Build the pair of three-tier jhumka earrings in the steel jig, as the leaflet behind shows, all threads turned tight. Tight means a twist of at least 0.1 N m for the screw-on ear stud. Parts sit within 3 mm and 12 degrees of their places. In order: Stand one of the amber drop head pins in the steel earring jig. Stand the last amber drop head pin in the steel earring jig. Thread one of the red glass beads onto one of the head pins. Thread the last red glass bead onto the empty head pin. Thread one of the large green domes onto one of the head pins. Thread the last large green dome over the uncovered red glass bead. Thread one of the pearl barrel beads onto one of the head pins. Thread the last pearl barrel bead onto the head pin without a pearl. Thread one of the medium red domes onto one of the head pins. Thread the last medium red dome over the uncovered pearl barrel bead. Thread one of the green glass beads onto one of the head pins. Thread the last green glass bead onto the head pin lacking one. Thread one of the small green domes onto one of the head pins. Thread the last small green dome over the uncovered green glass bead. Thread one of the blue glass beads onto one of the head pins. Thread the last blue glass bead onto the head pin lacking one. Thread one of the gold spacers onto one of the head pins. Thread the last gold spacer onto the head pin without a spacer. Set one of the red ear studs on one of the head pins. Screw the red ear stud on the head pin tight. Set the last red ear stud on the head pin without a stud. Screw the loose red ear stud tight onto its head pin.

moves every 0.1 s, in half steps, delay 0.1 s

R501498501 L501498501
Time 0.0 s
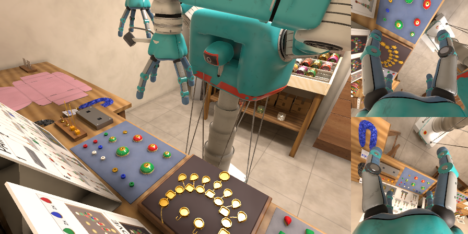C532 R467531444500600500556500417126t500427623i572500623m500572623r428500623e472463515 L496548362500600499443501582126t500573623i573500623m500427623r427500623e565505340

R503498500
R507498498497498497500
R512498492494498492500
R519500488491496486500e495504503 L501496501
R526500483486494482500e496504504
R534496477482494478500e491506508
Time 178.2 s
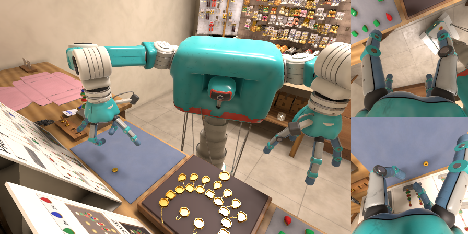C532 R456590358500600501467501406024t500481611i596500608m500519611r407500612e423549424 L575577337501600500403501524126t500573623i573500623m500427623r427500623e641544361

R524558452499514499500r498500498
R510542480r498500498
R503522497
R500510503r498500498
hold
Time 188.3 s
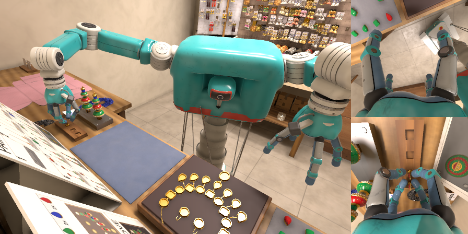C532 R404599400500600500400500491021t500481622i515500621m500515621r484500621e409541472 L575577337501600500403501524126t500573623i573500623m500427623r427500623e641544361

R499504501t500502500i496500499m500496499r504500499
R500500503t500499501i501500501m500502501r498500501
Rt500504499i496500499m500496499r504500499
Rt500499501i505500502m500505502r495500502
Rr496500502
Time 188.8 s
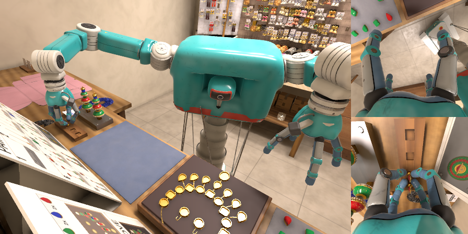C532 R404601400500600500400500491017t500483622i513500621m500513621r486500621e409541472 L575577337501600500403501524126t500573623i573500623m500427623r427500623e641544361

Rt500502501i499500502m500499502r501500502
Rt500504501i497500501m500497501r503500501
Rt500505500r505500500
Rt500505500i494500500m500495500r505500500
Rt500505500i495500500m500495500r505500500
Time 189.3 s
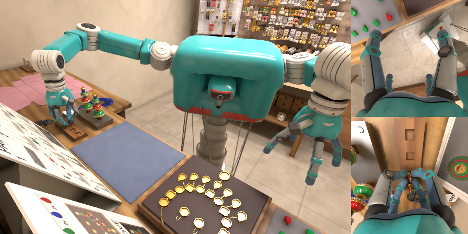C532 R404601400500600500400500491014t500486623i514500623m500514623r486500623e409541472 L575577337501600500403501524126t500573623i573500623m500427623r427500623e641544361

Rt500505500i494500500m500495500r505500500
Ri498500500m500494500r506500500
Rt500503498i494500497m500495497r505500497
Rt500506496i489500494m500490494r510500494
Rt500510494i484500490m500485490r514500491
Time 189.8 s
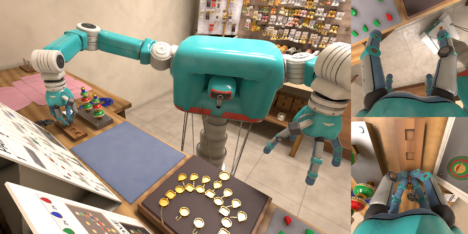C532 R404601400500600500400500491008t500489624i510500624m500510624r490500624e409541472 L575577337501600500403501524126t500573623i573500623m500427623r427500623e641544361

Rt500509495m500486492
Ri486500492m500487492r513500492
hold
hold
R501478501
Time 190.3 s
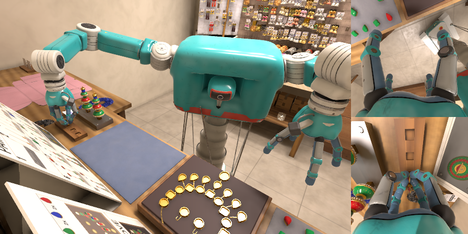C532 R404601400500600500400500491006t500490623i509500623m500509623r490500623e409541472 L575577337501600500403501524126t500573623i573500623m500427623r427500623e641544361

R501456501500492500500
R506436503500462500500
R513424506500430500500
R516422509499410501500
R518428510499402501500
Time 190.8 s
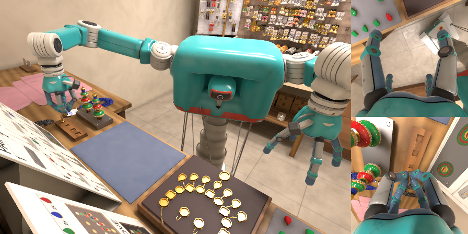C532 R406587400500600500410500456006t500490623i509500623m500509623r490500623e409539473 L575577337501600500403501524126t500573623i573500623m500427623r427500623e641544361

R518432510501398501500
R519436509501398501500
R522446509500396500500
R525460511499396501500
R529472513499396501500
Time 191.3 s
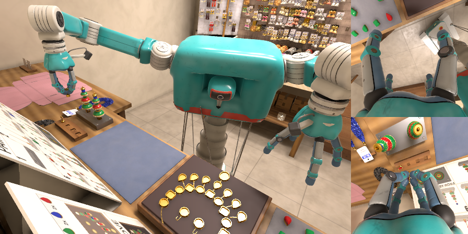C532 R411571402500600500484500401006t500490623i509500623m500509623r490500623e410536473 L575577337501600500403501524126t500573623i573500623m500427623r427500623e641544361

R532480515501398501500
R533486514501400501500
R533490514500400500500e505486512
R534494517500398500500e505488512
R535492515499398501500
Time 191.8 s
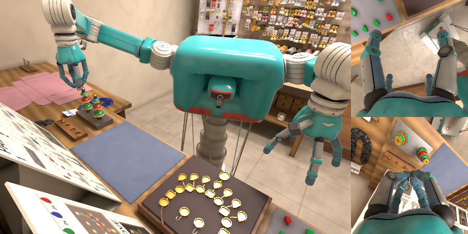C532 R420567406500600500572500430006t500490623i509500623m500509623r490500623e411534475 L575577337501600500403501524126t500573623i573500623m500427623r427500623e641544361

R533494514500400500500
R535494515500400500500
R532496515500408500500
R526496513499420501500
R516498506500452500500
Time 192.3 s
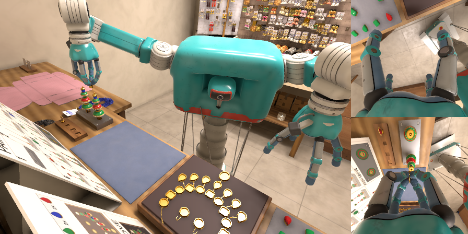C532 R429566409500600500599500513006t500490623i509500623m500509623r490500623e411533477 L575577337501600500403501524126t500573623i573500623m500427623r427500623e641544361

R506500503500484500500
R501502501
hold
hold
R499498501
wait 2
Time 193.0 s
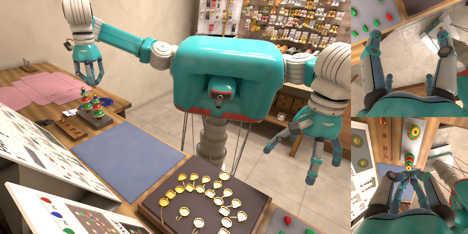C532 R430567410500600500596500527006t500490623i509500623m500509623r490500623e411533477 L575577337501600500403501524126t500573623i573500623m500427623r427500623e641544361

Rt500509495i487499492m500488493r512499493
R500500500
R499504499
R499506499
R500508500
R501508501
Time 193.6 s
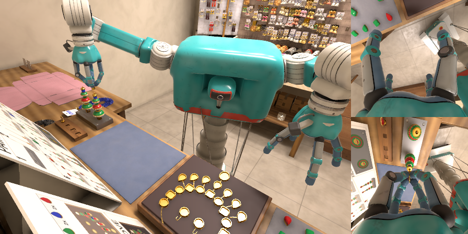C532 R430568409500600500596500526006t500490623i509500623m500510623r490500623e411534477 L575577337501600500403501524126t500573623i573500623m500427623r427500623e641544361

R501506501
R500506500
R499508501
R500508503
R500506503
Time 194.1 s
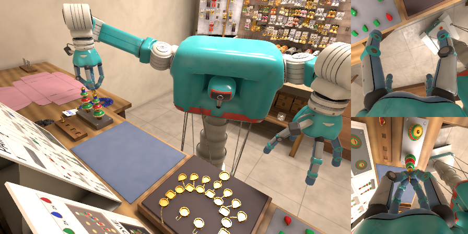C532 R430571409500600500596500527006t500490623i509500623m500510623r490500623e411534478 L575577337501600500403501524126t500573623i573500623m500427623r427500623e641544361

R501506501
R501506501
R500496503
R499496501
hold
